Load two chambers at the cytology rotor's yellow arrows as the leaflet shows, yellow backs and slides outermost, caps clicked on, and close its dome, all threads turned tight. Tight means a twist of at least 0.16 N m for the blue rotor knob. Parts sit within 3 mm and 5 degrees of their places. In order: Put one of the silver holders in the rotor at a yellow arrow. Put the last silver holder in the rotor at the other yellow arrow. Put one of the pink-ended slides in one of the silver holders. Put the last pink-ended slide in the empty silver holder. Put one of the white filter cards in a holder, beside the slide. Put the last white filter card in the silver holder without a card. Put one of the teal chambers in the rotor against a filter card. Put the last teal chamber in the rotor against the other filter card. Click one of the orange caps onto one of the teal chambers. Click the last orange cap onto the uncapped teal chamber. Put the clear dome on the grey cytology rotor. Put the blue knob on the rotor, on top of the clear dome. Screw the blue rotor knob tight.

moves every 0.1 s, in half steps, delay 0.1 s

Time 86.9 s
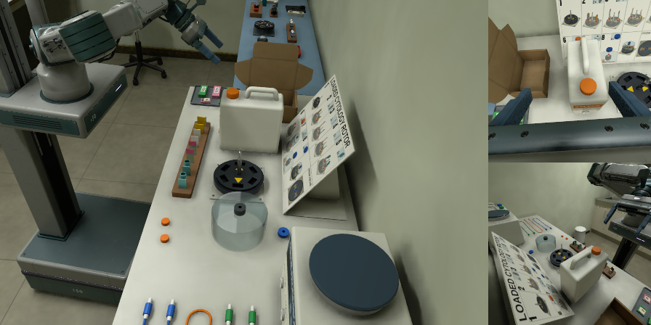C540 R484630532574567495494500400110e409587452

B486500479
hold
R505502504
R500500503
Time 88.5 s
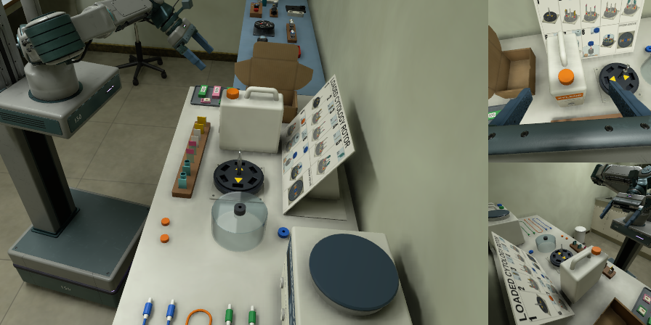C540 R480630526574567491488500401110e403587450

hold
hold
hold
R495526503500500500460
R487556506499500503460
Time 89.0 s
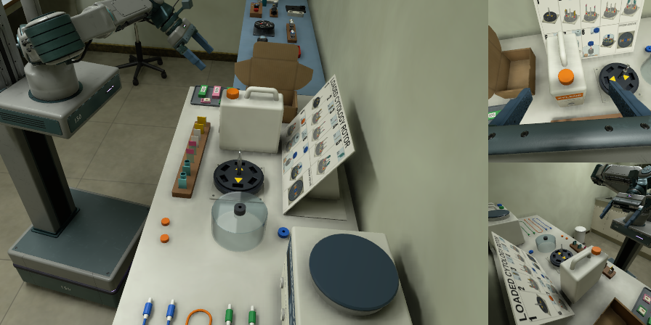C540 R479632526574567491488500401093e403588450

R478590510501498504460e523540499
R474610512500498507460e532556498
R471620514501498509500e536564500
R471620514501498509500e535564506
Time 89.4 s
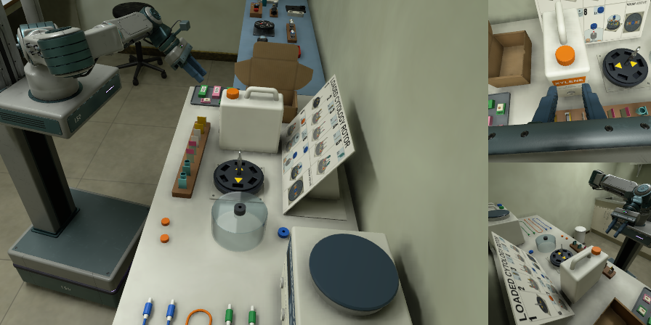C540 R474654528571570492489499401030e409598450

R469620516499498510500e536568507
R471620514499498510500e534574508
R471620514501498509500e529578507
R472614512500498507500e523576506
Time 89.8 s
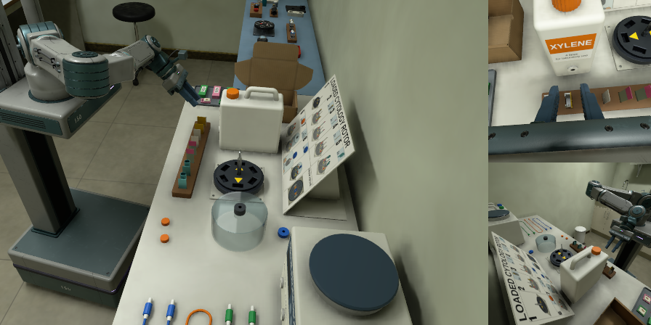C540 R469679531566574493491499400030e416614452

R479592509501498504500
R489564505
R497532502
R500510500
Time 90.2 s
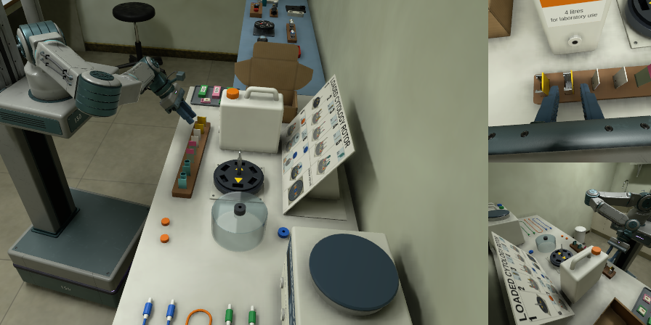C540 R466694533565576494492499400030e419624453

hold
hold
hold
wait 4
R508510502499500503500
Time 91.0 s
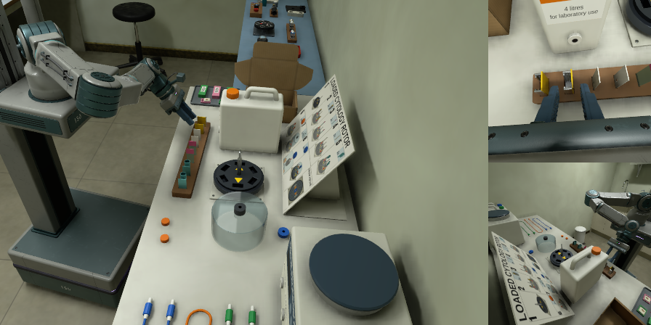C540 R466694533565576494492499400030e419624453

R516522502
R520528501
R516526499
R514522500
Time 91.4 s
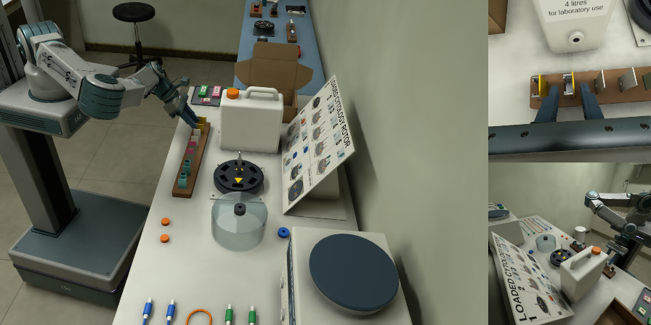C540 R470699533564577494492499400030e420626454

R512520499
R509512499
hold
R500500500
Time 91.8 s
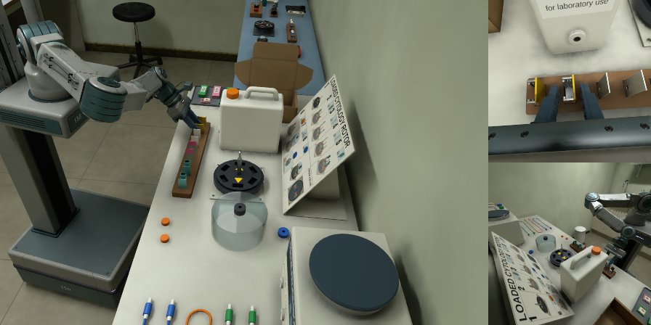C540 R471702533564577494492499400030e420628455

R498500501502500499482
hold
R500500500500500500500
hold
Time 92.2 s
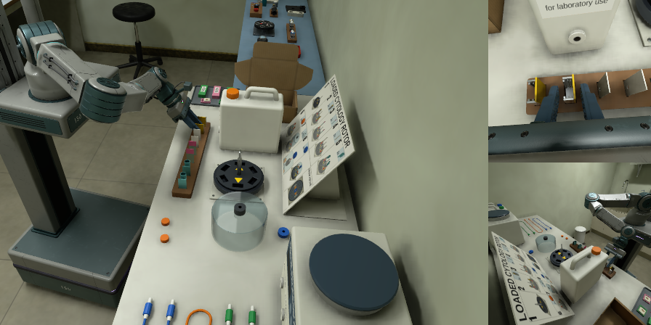C540 R471702533564576494492499400030e420628455

hold
hold
hold
hold
R500474500
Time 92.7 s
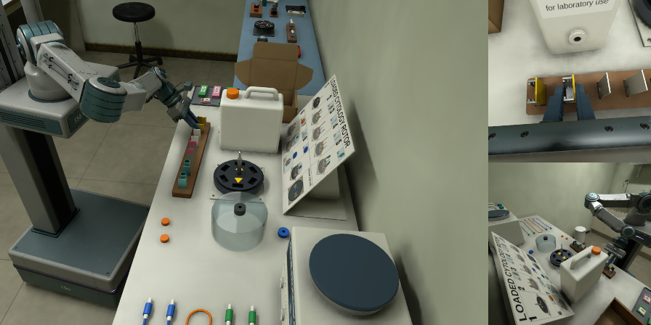C540 R471702533564576494492499400016e420628455

R500444500e494466492
R501416497
R502404489
R510422457
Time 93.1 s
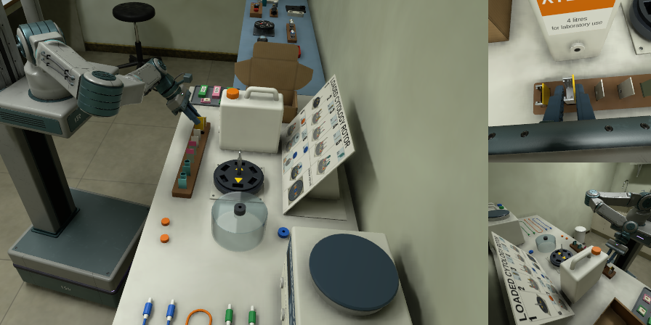C540 R471689532564576494492499400016e418617453

R517452421500498500500e421454447
R523480391e397474432
R526492377e389480434
R528498373
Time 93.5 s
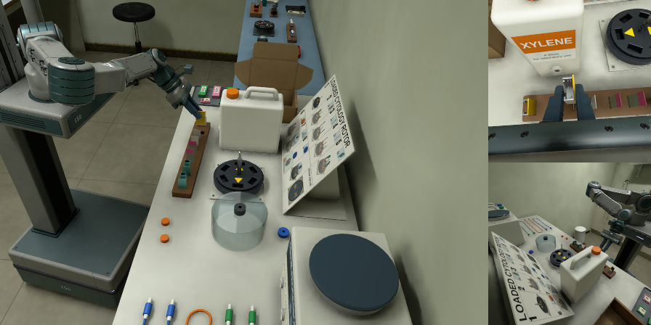C540 R475680515564577495493499400016e399609441

R534500374502498499500
R549500378
R563500386e464486490
R576500394e493490500
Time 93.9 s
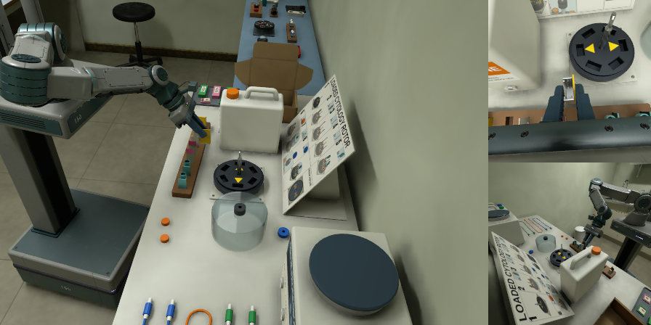C540 R483680489564577496494500400016e385605435

R586500402499498498500e514490507
R588500405e527494511
R583502408e532500512
R562516430e530514509
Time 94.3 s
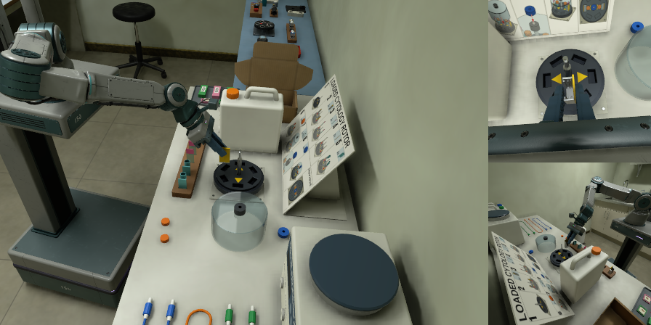C540 R501680468564577496495499400016e389604437

R539530457e525524505
R517542482e517532501
R505542497e511534498
R500528500
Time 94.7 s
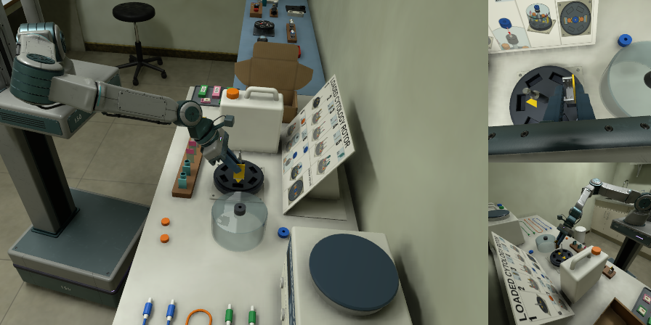C540 R508687459564576496495499400016e393609438

hold
hold
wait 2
R499500503
R499504503
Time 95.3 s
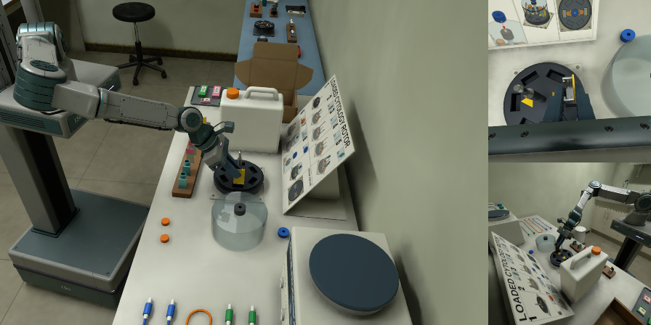C540 R508689459564576496495499400016e393610438

R497510502
R497512502
R497512502499500503500
R498510501
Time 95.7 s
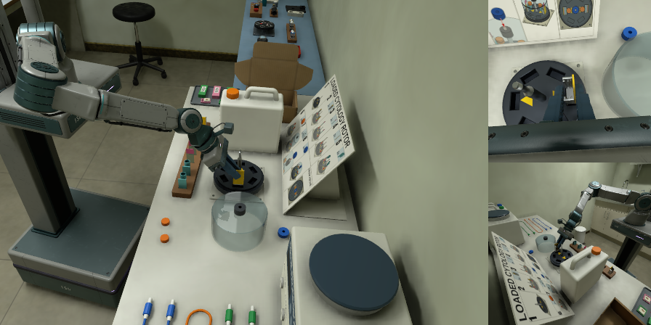C540 R507691460564576496495499400016e394612438

R500508500
R500510500
R500510500
R500512500
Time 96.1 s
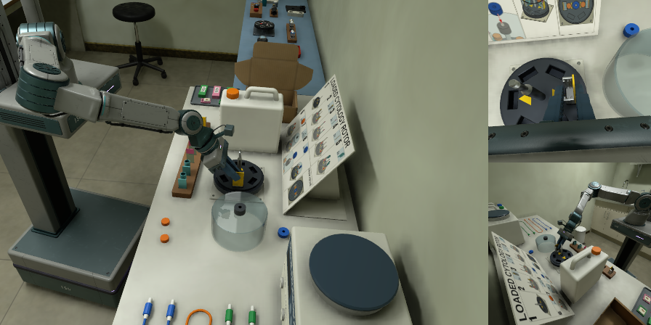C540 R507693460563577496495499400016e394613438

R500512500
R500512500
R500510500
R500510500
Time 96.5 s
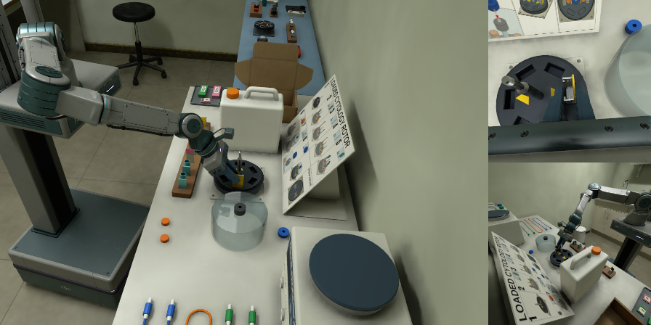C540 R507696460563577496495499400016e395614438

R500510500
R500510500
R500506500
hold
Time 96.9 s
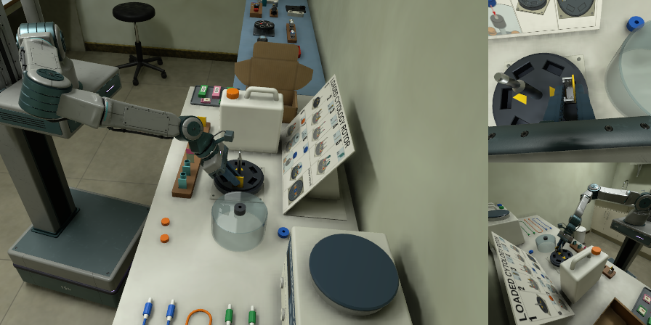C540 R507698460563577496495499400016e395616438

hold
R498500501500498500510
R498500501500498500509
R500500500
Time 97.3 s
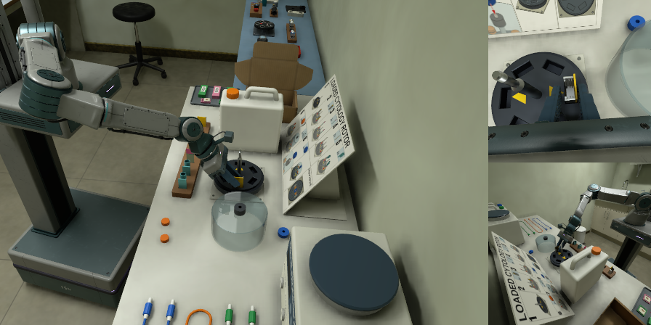C540 R507698460564577496496499400025e395616438

hold
hold
hold
R500474500e494488499
R500444500
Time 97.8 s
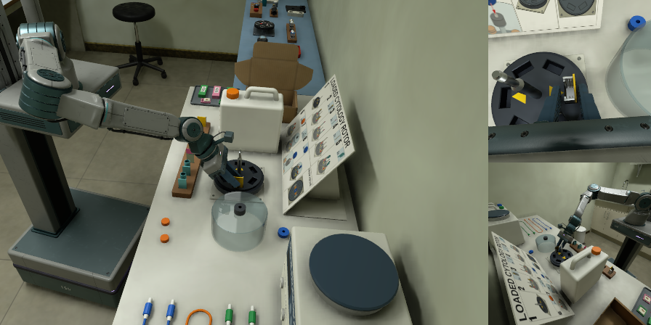C540 R508696460563577496496499400025e394615438

R500418500500498500500
R498408501501492504500e489426509
R492398510501482509500e483424511
R483398526499470513522e481442508
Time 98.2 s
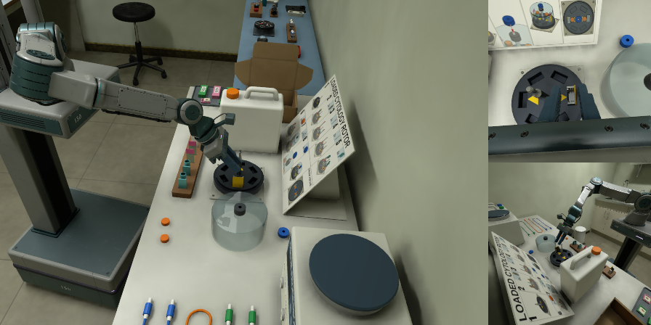C540 R507678460561579500502499400025e392601439

R462426559498462516500
R442464587498458518500
R429490603494454521500
R423500609493452522500
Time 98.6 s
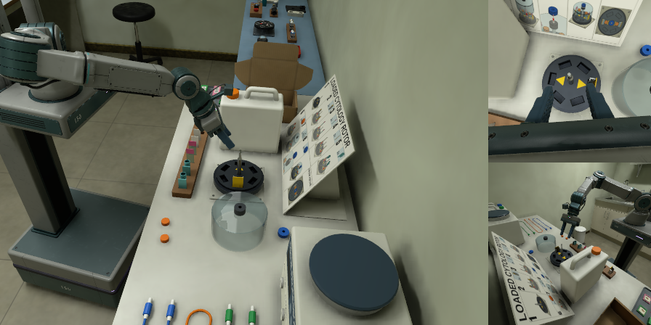C540 R496667476548586514531498405047e388594440

R423504612491450523500
R426504612490448521500e523492513
R436504617487446521500e543496522
R447504619484446520500
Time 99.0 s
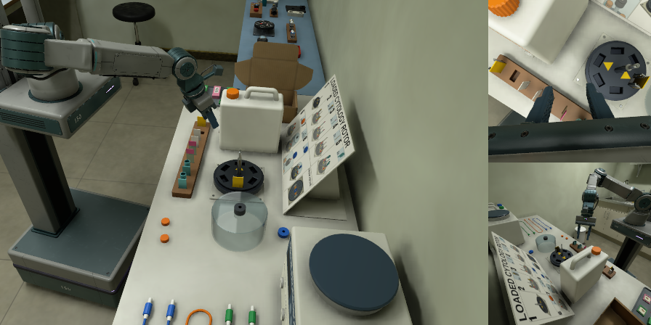C540 R481668500528594521563499423047e393591443

R464504623483446518500
R474502623481448515500
R480502621480450513500
R482506620481452511500e593496582
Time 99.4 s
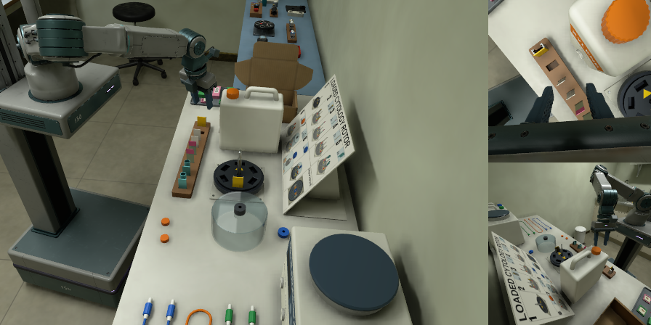C540 R475668526510598515588499452047e411587456

R484522609482454509500e589510583
R488544590481456508500e582520580
R492578553483462504500e567534564
R496602522487468502500e551550540
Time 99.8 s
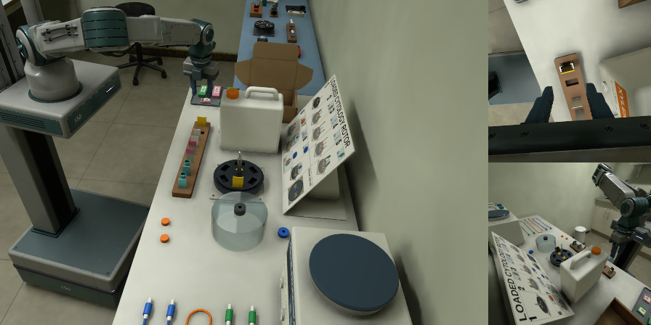C540 R473677544501600503598500482047e428591472

R497594502491480501500e533550521
R500566500e520540508
R500534500500498500500e509522503
hold
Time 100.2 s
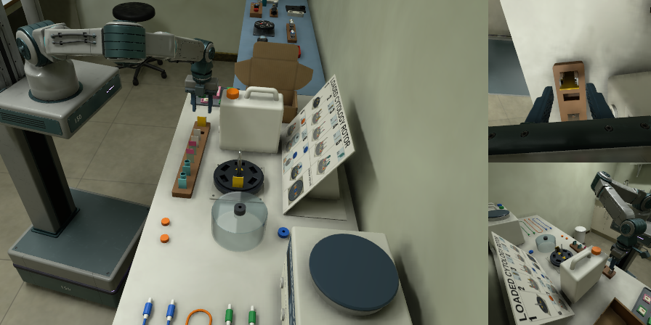C540 R473692545500600499600500491047e433599475

hold
hold
hold
R497516499
R496530498499500498500
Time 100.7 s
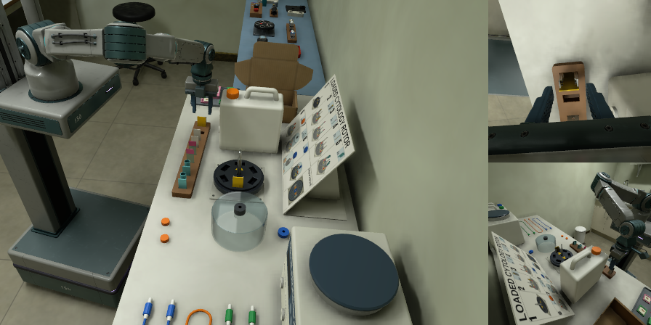C540 R473693545500600499600500491047e433600475

R497536499
R500530500
R500526500
R499524498
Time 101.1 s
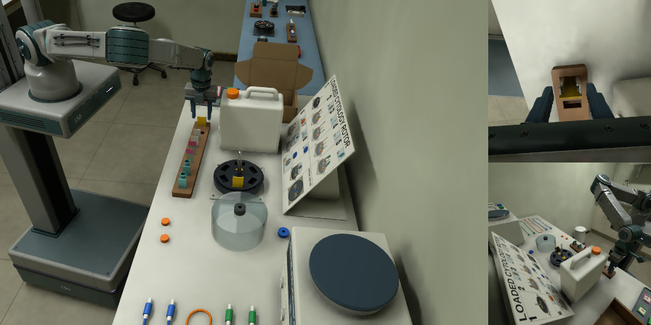C540 R472700545501600499600499491047e435603476

R499516498
R500506500
hold
R500498500500498500481
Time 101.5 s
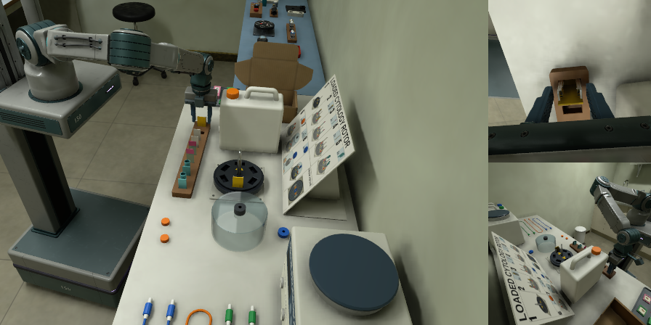C540 R472702544501600499600499491047e435604476

hold
hold
hold
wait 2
R500474500
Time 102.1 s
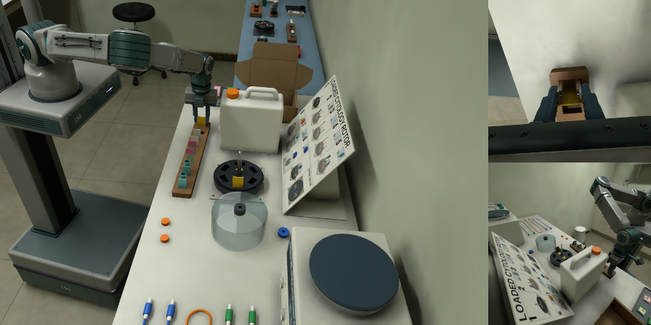C540 R472702544501600499600499492032e435604476

R500444500500504500500e487472492
R500410500500524500500e479452490
R500394493500550500500
R500400471501576502500
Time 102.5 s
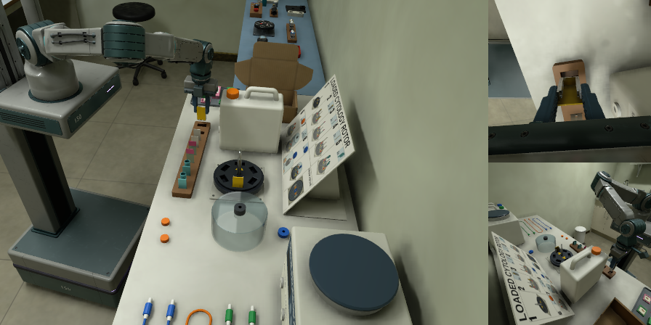C540 R472686544501600499597499475032e431594475

R499422441499594503500
R501456411501604502500e441448458
R500484392500606500500e438466450
R500500385500606500500e440474453
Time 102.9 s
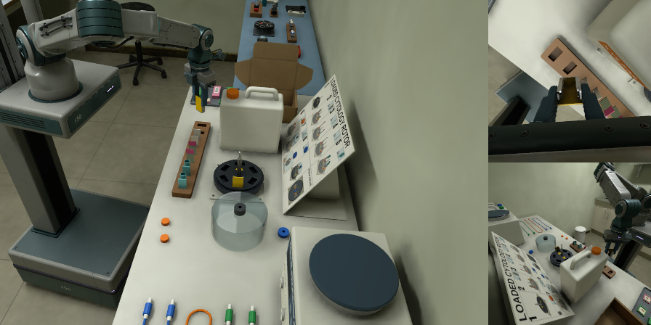C540 R472675527500600500556500417032e419583467

R502500388498606501500e445472465
R512500398498606501500e458476477
R529500411497606499500e476484489
R554500426497606499500
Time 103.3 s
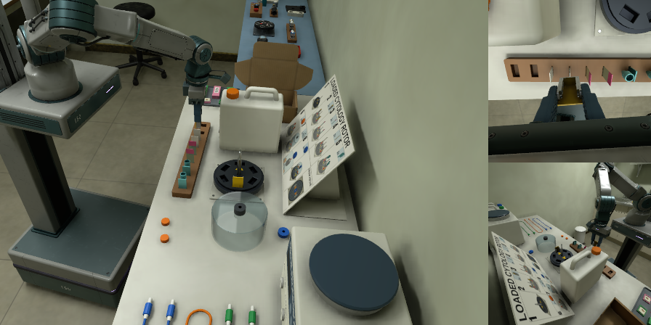C540 R474675506500600500482500402032e410578461

R576502437499606498500
R596502446499606498500
R607502448497606499500
R611502450497600499500e562544535
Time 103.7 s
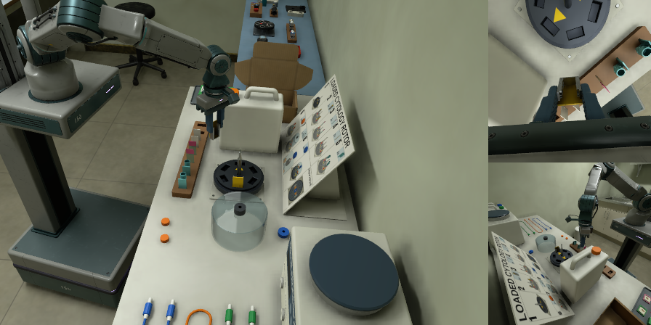C540 R493675493500600499418500443032e418581467

R604510454499594498500
R573542466499580498500
R538570482497562499500
R513572494497536499500
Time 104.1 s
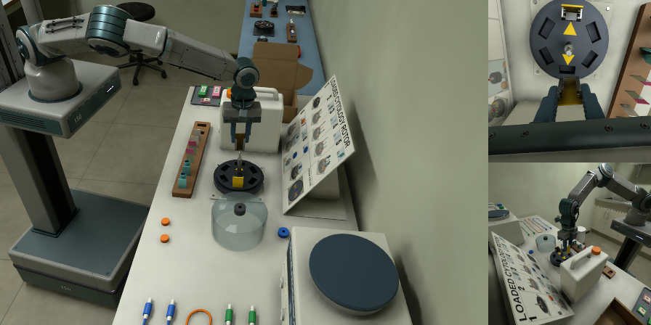C540 R509683486500600499400500498032e428592473

R502554499500516500500
R498530501
hold
hold
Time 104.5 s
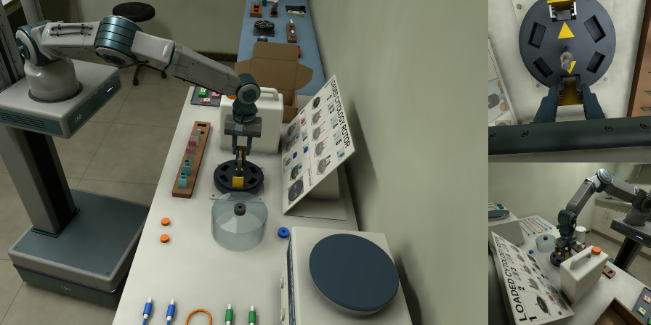C540 R509691486500600499400500505032e430596473

hold
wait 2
R498504501501498497500
R497508502
R497510502
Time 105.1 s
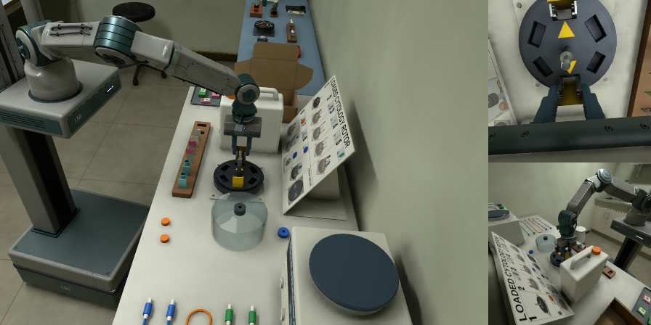C540 R509691486501600499400501504032e430596472

R498510501502500499500
R500510500
R499510498
R500510500
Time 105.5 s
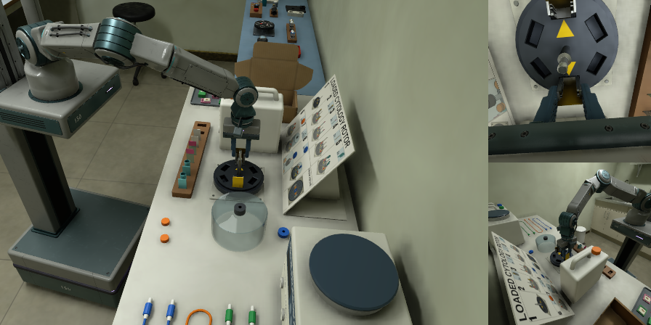C540 R509693486501600500400501504032e430597472

R500512500
R500512500
R500510500
R500510500
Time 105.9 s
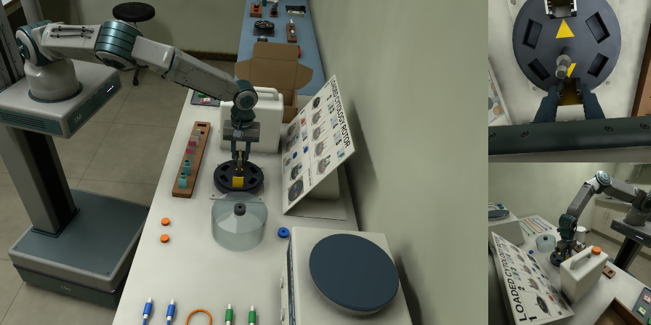C540 R509696486501600500400501504032e430599472

R500512500
R500512500
R500508500
hold
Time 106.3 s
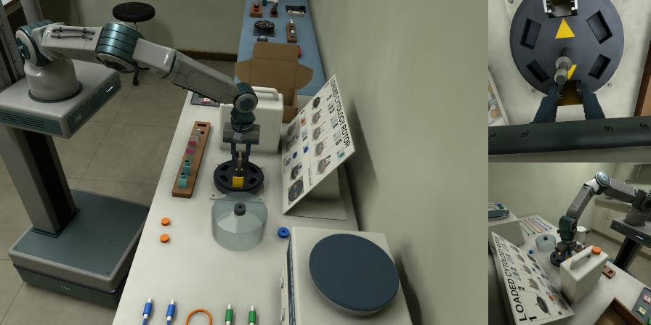C540 R509698486501600500400501504032e431600472

hold
R500500500
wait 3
R500500500500500500510
R500500500500500500508
hold
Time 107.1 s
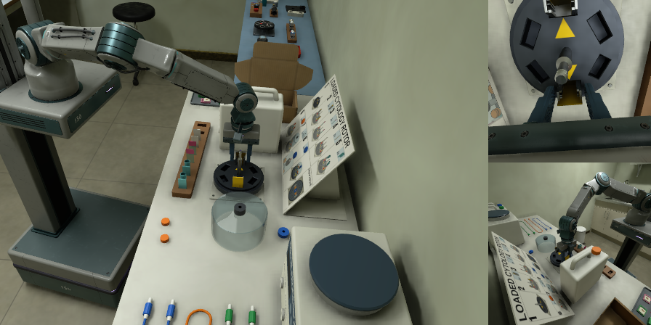C540 R509698486501600500400501504040e431600472

R500500500
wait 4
R500476500
R497452499500498500500
R487442502500488500500
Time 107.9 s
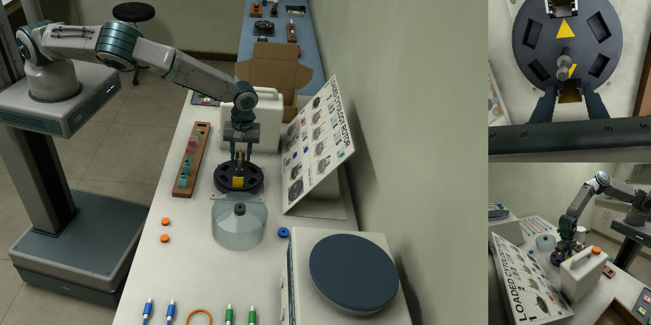C540 R509693486501600500400501503040e430597472

R472448502500472500500
R452468503497444499500
R435488503493418497478
R430500506489406495500
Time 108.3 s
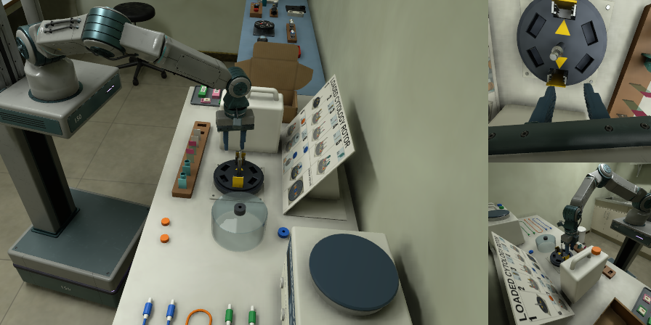C540 R499686487503600498406502466040e422588467

R433500504486406490500
R436500504483408485500e443456473
R435500503480412477500e438452476
R442500503481428472500e440446485
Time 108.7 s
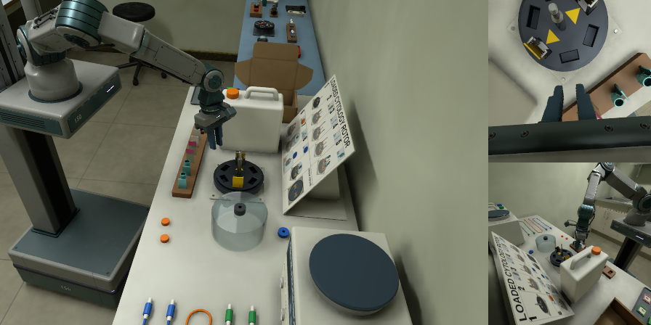C540 R486686487517598491448501415018e411579462

R447498504486446468500e448438506
R451498506488454467500e453446505
R447498507489464466500e444484470
R445500508492474467500e427536423
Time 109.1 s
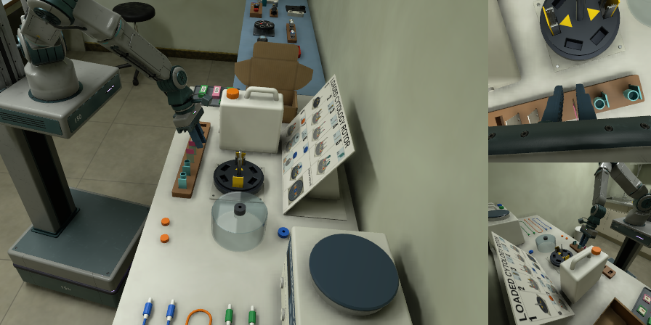C540 R475686489543590491481500402018e400569460

R448498506494480463500e414578396
R456496506494484463500e410600397
R464504504497490471500
R476518504498496479500
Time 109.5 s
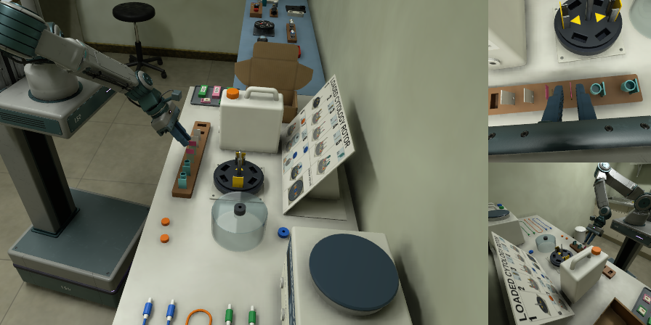C540 R464686490564577495492500400018e383586441

R489518502
hold
hold
R499500498
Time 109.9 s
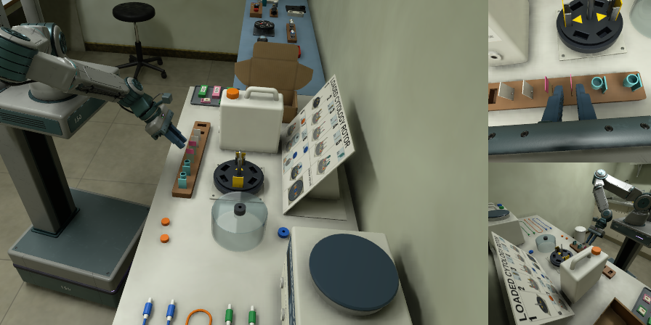C540 R463688491567574494492499400018e381593438

R502502499
R509512496
R520522494
R523526494498500501500
R519522497
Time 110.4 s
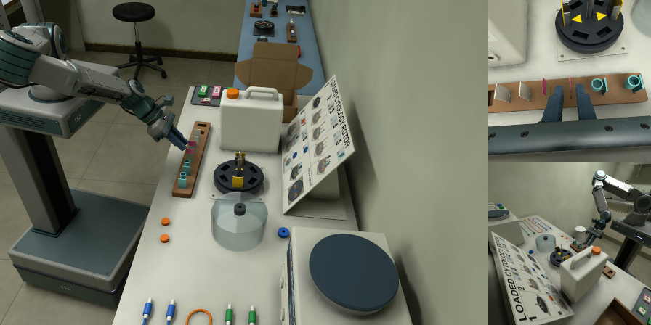C540 R466691489567574494492499400018e384596438

R512514499
hold
hold
R500498500500500500497
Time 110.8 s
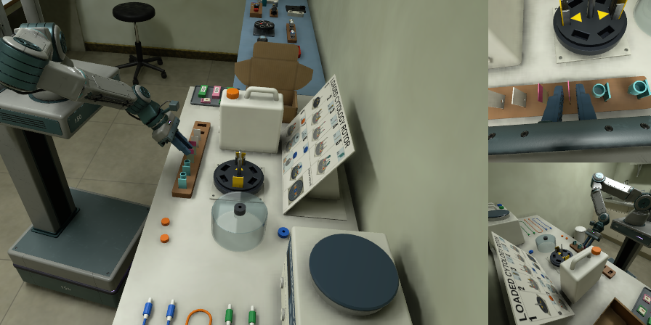C540 R468694489566574494492499400018e385598438

hold
R500500500500500500497
hold
R500500500500500500497
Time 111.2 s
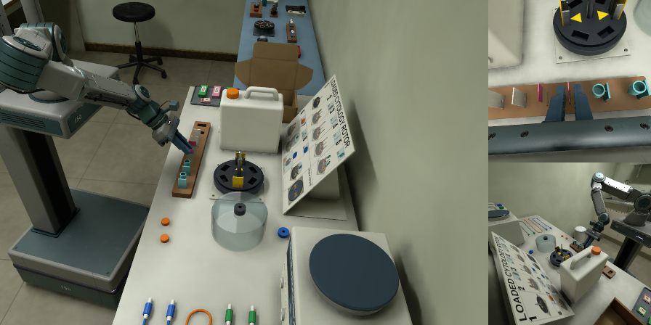C540 R468694489566574494492499400012e385598438

hold
R500500500500500500497
hold
R500500500
